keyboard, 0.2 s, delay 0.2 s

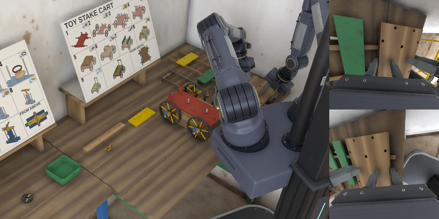R 510 1133 1501, -29 93 23, 72 37 -58, 36. L 420 1131 1573, 29 93 -23, 72 -37 -59, 36. Base. Camera 1967, 4 64 77, 100 -6 0

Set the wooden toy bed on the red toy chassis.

R> x1 L> x1
